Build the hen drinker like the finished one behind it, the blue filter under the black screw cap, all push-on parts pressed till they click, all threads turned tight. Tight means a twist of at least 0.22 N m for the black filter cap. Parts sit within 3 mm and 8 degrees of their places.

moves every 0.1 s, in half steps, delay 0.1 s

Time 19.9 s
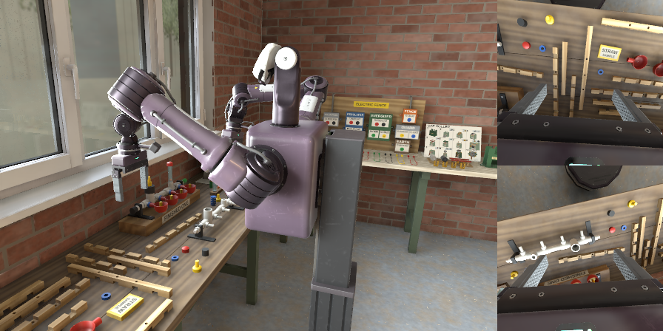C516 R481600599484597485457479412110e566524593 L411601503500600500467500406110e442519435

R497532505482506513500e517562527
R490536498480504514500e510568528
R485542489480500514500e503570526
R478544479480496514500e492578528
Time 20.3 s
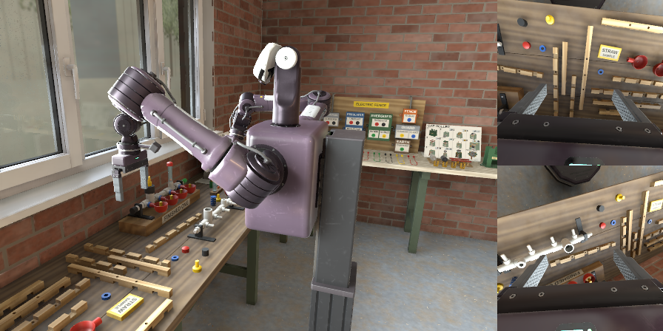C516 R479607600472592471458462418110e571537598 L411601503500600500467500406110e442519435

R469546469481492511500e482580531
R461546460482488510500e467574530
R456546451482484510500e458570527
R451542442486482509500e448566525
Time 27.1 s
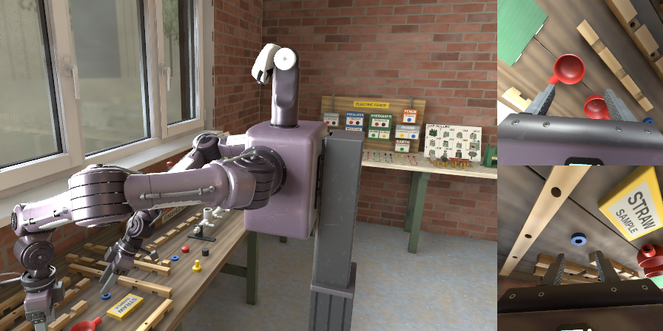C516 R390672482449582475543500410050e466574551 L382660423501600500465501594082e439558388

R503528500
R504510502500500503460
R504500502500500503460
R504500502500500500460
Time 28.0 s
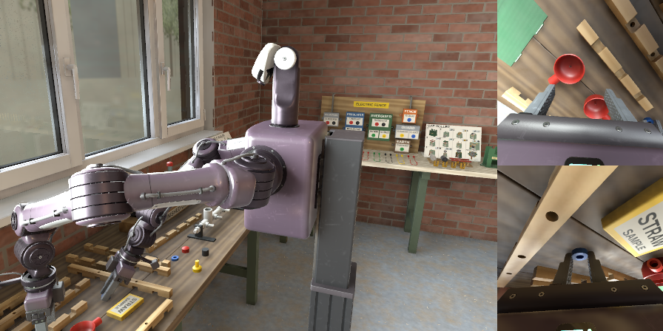C516 R390677482448582475543500410024e466578548 L382660423501600500465501594082e439558388

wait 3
R501478502
R504456505503496500500 L503496500500502503500
R515448518517482504500e496448514 L502494496500520503500
R530448533530464508500e496430514 L498490488500540500500
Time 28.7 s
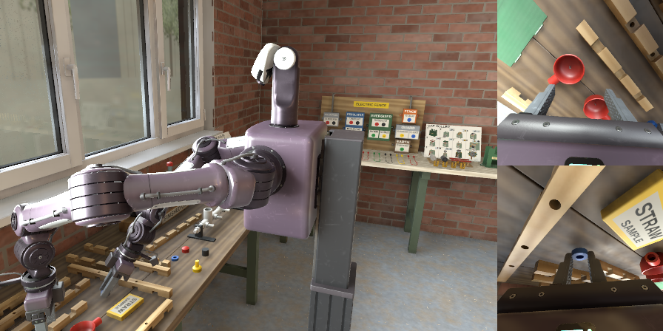C516 R390673482448582475545501410024e466575550 L382660423500600500465500594082e439558388

R541438546545446510500e500408516 L496490483500556500500e498502504
R548430561554434512500e508398516 L495494481501570502500e499506498
R555434569557430510500e516410526 L496504480500578500500e498506504
R559444571558428507500e523430533 L496510483500578500500e495512504
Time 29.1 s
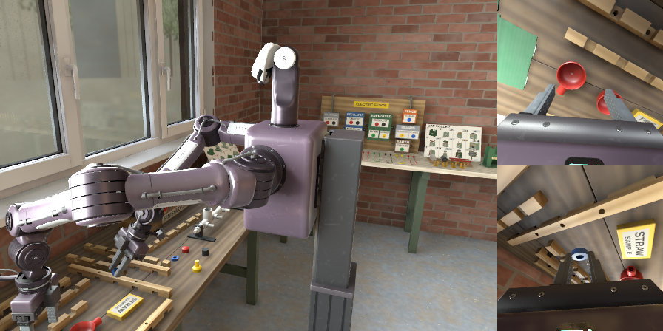C516 R398660492450585482573530439024e467555555 L381659420500600500506500600082e440558386

R563458575558426504500e525444536 L498514488501572502500e496512508
R567470580558424501500e528454539 L498516491501564502500e498514504
R570482585557424500500e530470545 L499512493498548501500e495514507
R573494588556424498500e531486553 L502508496498530501500
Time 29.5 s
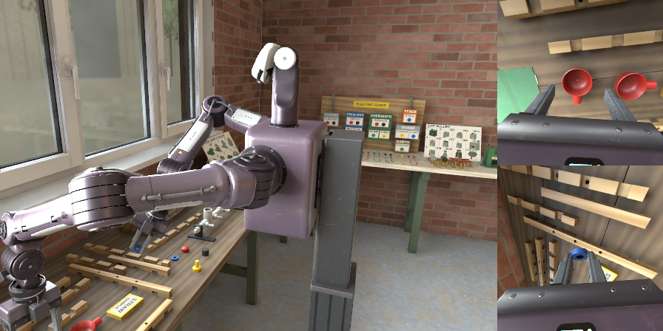C516 R412650508454589494588546505024e473541564 L380662417500600501558499582082e440560386

R574500589553424495500e534502563 L502502499500514500500
R574502589553424492500e536508561 L503498500500504500500
R570502585550428492500e537514560
R563500575546434490500e537522557
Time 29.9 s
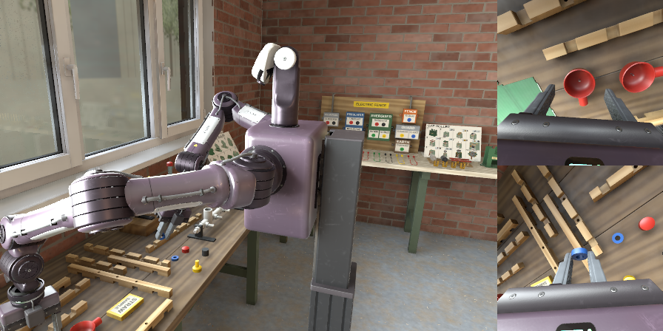C516 R428649527458590505567527569024e482539577 L379664416500600500569500572082e440560387

R549500558534450490500e531520544
R534502537522468492500e520512527
R515500518512484495500
hold
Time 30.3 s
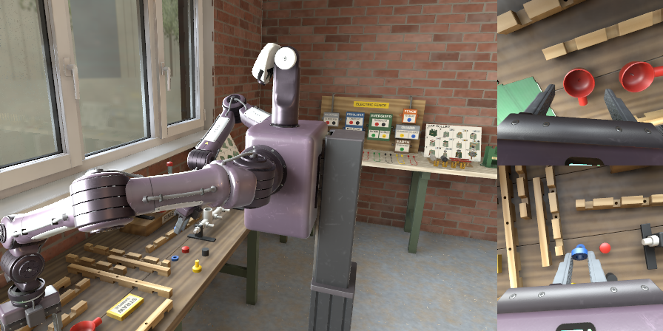C516 R439649540460591513535502593024e489542587 L379664416500600500569500573082e440560387

R501498502
hold
L503502503
L501524502
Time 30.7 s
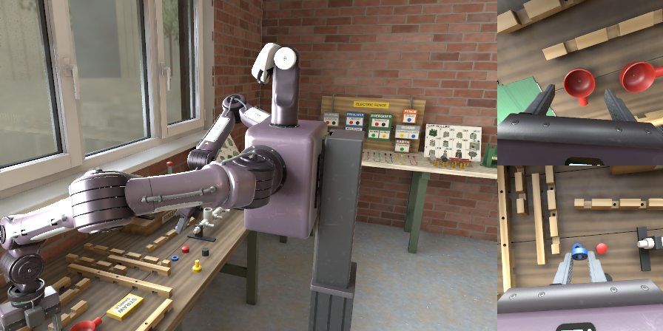C516 R439649541461591514534500594024e489542587 L379664416500600500569500573082e440560387

L500546500
L498548501
L501538502500500500460
L503520500500500500460
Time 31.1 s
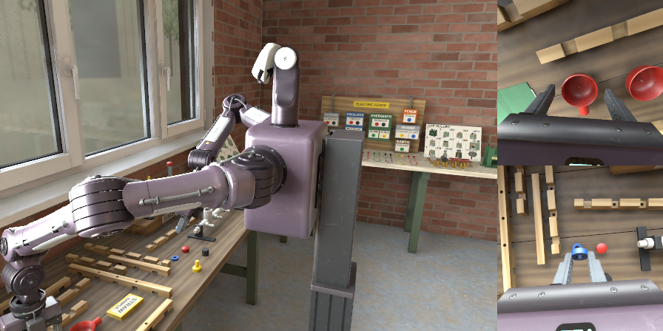C516 R439649541461591514534500594024e489542587 L379672416500600500569500573082e438564389

L503506500500500503460
hold
hold
L501498502500500500460
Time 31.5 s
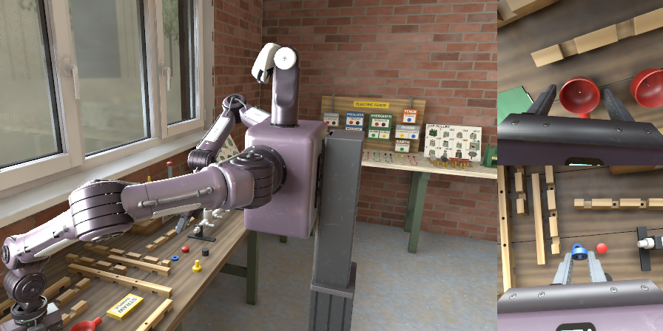C516 R439649541461591514534500594024e489542587 L379675416499600500569500573063e438566390

L501498502500500500460
L504498502500500500490
L504498502500500500490
L503498500500500500490
hold
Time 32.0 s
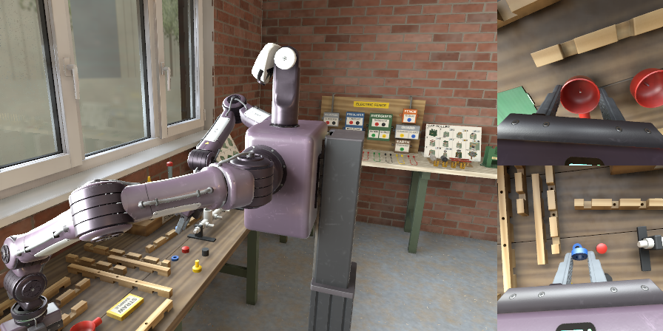C516 R439649541461591514534500594024e489542587 L379675416499600500569500573058e438566390

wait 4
L503476500
R503500500501500504500 L505456503500496500500
R507500499504498515500 L512450514500480500500
R510500499508498525500e493522501 L520452525500458500500
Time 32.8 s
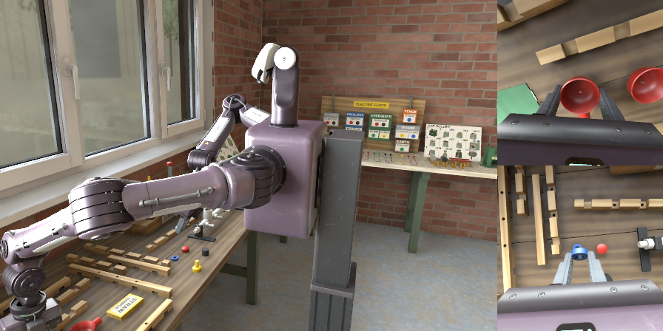C516 R439649541458590515534500594024e489543587 L379670416499600500566500575058e439563387

R512498498508498525500e494534505 L529446535499440498500
R509498498505500519500e490530501 L536436543499428498500
R506498501503500510500 L540434548500420500500
L541438549500418500500
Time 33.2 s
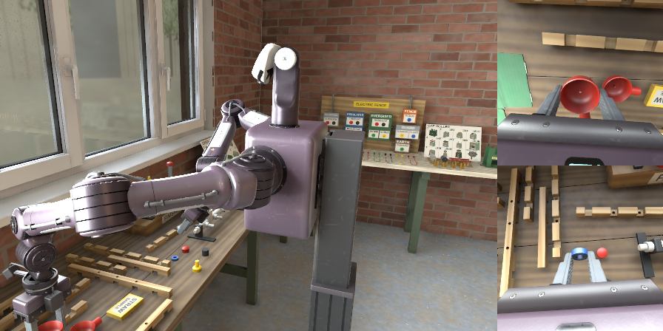C516 R441649540445582518533501594024e488548588 L385659423500600500531500595058e441561384

R503500500 L545450554502418499500e500480503
L547462560502418499500e493468514
L551474564499416498500e487474522
L556486568499416498500e484486524
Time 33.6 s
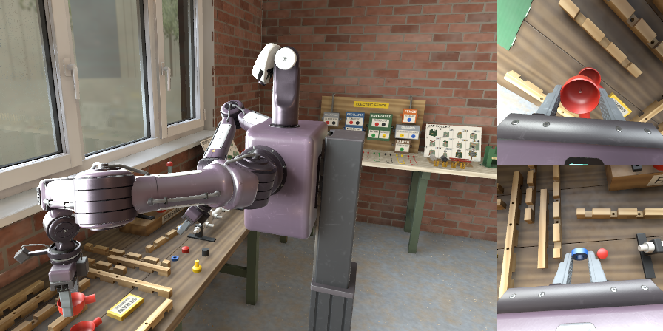C516 R441650540444581519532500595024e488548588 L394648435499600500469499595058e443556383

L559494571500418500500e482488528
L557500572500418500500e479496531
L557502572500416500500e475494542
L559504571502418499500e476490543
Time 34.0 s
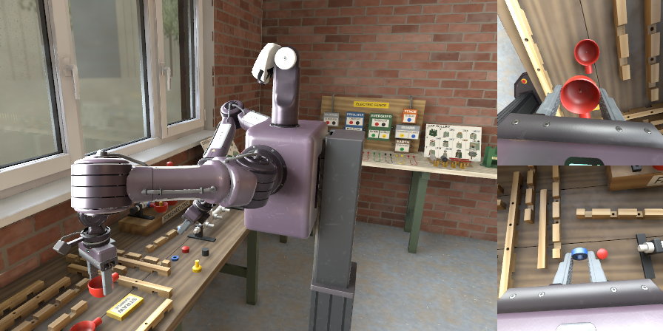C516 R441650540444581519532501595024e488548588 L407646450500600499419500558058e439553389

L555504566502424499500e476498546
L549504558500432500500e478506542
L536504543500450500500e483502535
L523502528500466500500e489490527
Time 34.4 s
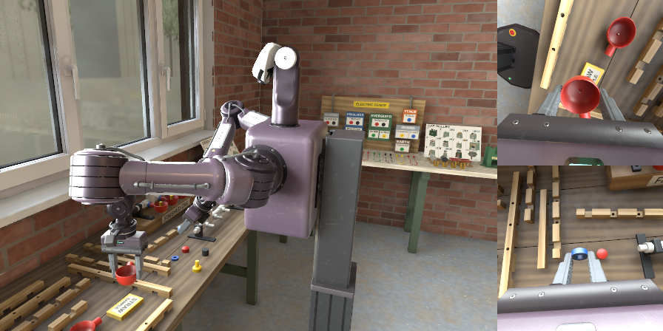C516 R441650540444581519532501595024e488548588 L418647465500600499400500504058e434553398

L513500513500482500500e494490518
Le498498507
hold
hold
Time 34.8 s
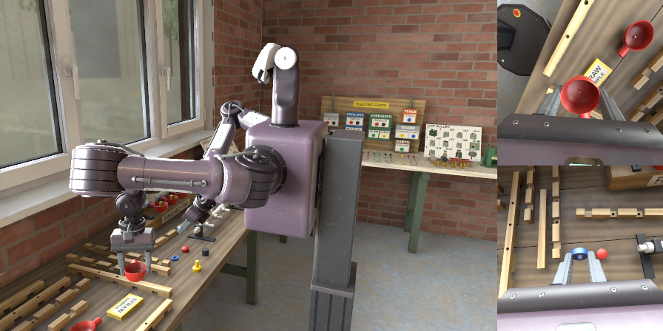C516 R441650540444581519532501595024e488548588 L421648468500600499401500488058e433551402

hold
hold
L500500500
hold
hold
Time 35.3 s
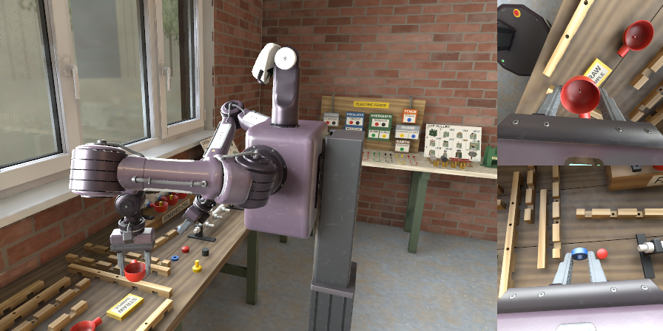C516 R441650540444581519532501595024e488548588 L421648468500600499401500488058e433551402

L502498499
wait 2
B499497500
B497488500
B494475500
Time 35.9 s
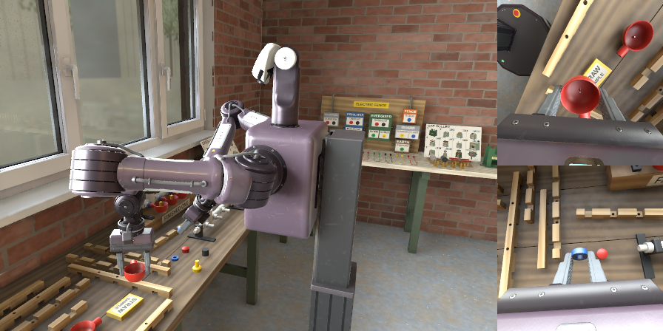C516 R441650540444581519532500595024e488548588 L421648468500600499401500488058e433551402

B490462500
B487452500
B486446500
B485443501
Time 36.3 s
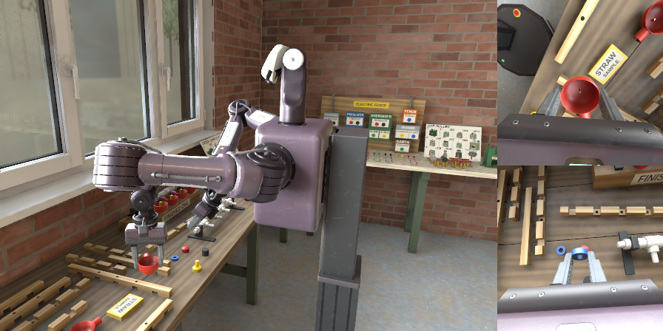C516 R450650554444581519532500595024e497548602 L430648481500600499401500488058e442551415

B485443501
B486446501
B488452500
B490461500
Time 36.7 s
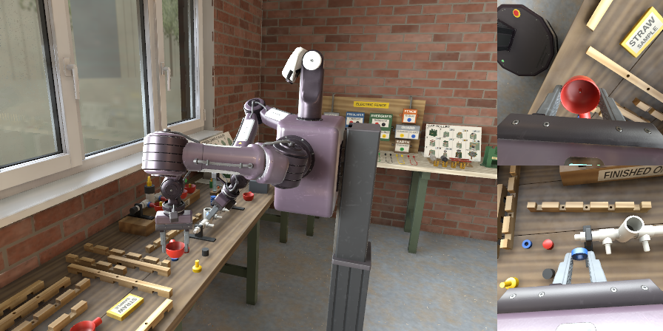C516 R465650576444581518532501595024e511548623 L445648503500600499401500488058e457551437

B493472500
B496485500
L498502491503500500500
hold
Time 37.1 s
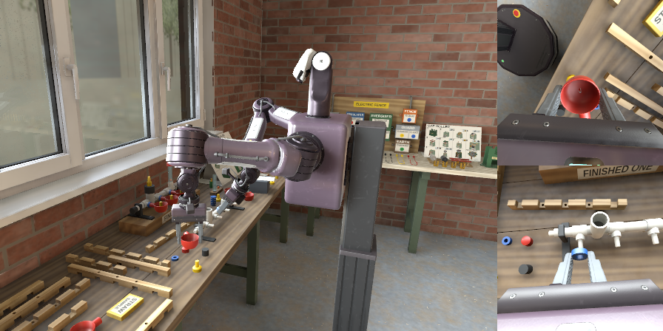C516 R473650588444581518532501595024e518548634 L453648516500600499401500488058e465551448

hold
L504496502
hold
hold
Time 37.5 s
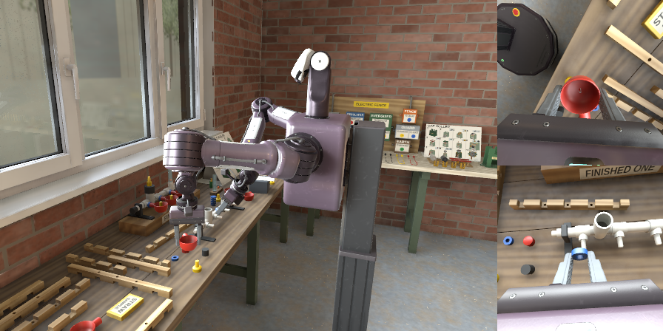C516 R471650586444581519532500595024e518548634 L452648514500600500401500488058e465552447

hold
hold
hold
R498526501505500512500e490532498
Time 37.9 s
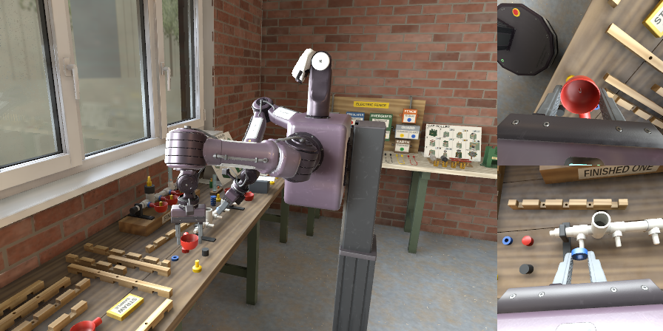C516 R472650587444581518532501595024e519548634 L452648514500600500401500488058e465551447

R497554503508500525500e479572497
R497570503511500532500
R497572505511502535500
R498558504509500529500
